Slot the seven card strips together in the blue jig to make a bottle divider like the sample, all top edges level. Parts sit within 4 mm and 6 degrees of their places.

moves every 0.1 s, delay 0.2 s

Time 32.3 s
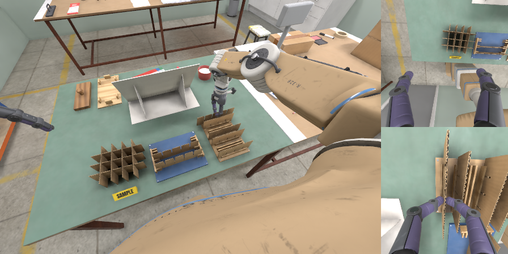C556 R529653375500600495533495406001t500491646i500509647e541557328 L397568286500600500591500541126t500575646i500426647e385489232 E475555

R501476496t500511494i500482491
R499461496t500515492i500479488
R496454493i500480489
R485460484i500479489
R473472474499500499500
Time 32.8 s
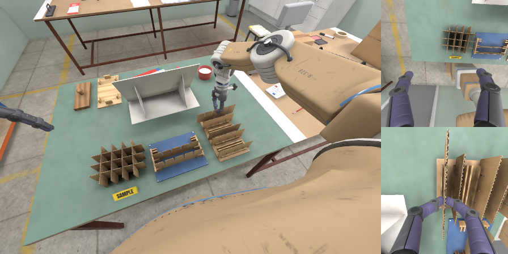C556 R529645375500600496533496406000t500493646i500507646e547549330 L397568286500600500591500541126t500575646i500426647e385489232 E475555

R464484469
R460494467
R458498466
R460498466
R459498466499500500500
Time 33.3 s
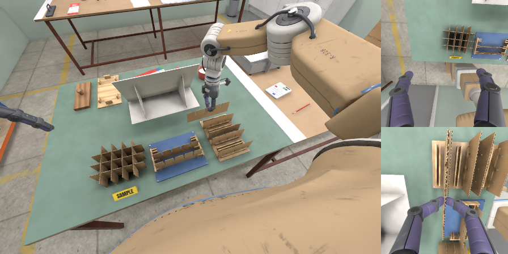C556 R514632363501600496533496406000t500493645i500507646e548539331 L397568287500600500591500541126t500575646i500426647e385489232 E475555

R458499466
R459499466499500500500
R460499467499500500500
R460501468499500500500e461499485
R461505468e461499482
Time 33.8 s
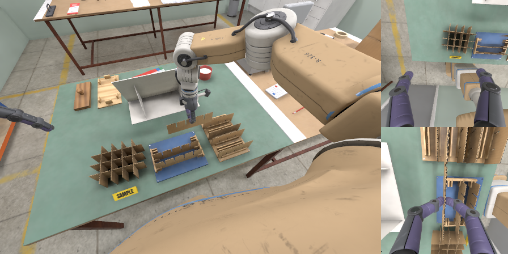C556 R492632346502600495533495406000t500493645i500507646e535541329 L397568287500600500591500541126t500575646i500426647e385489232 E475555

R472516476
R484526485
R494525493
R499518498
R501509500
